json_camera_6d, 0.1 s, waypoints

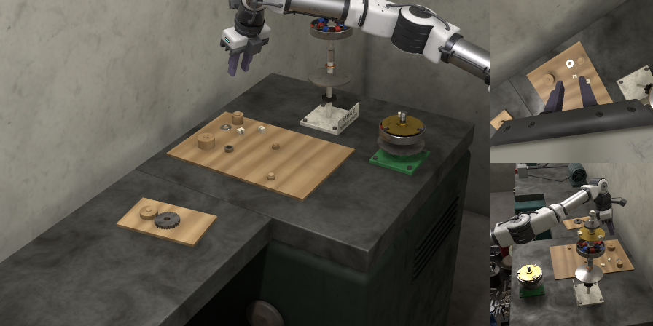R -15 -232 1906, -18 67 72, 78 -35 51, 29. Base. Camera 1856, -3 -85 -52
{"arm": {"position": [-0.015, -0.232, 1.906], "rotation": [-0.593, -0.660, 0.461, 0.785, -0.347, 0.513], "gripper": 0.029}, "base": [0.000, 0.000, 0.000]}

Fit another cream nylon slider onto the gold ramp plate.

{"arm": {"position": [-0.015, -0.231, 1.907], "rotation": [-0.582, -0.663, 0.470, 0.793, -0.337, 0.507], "gripper": 0.029}, "base": [0.000, 0.000, 0.000]}
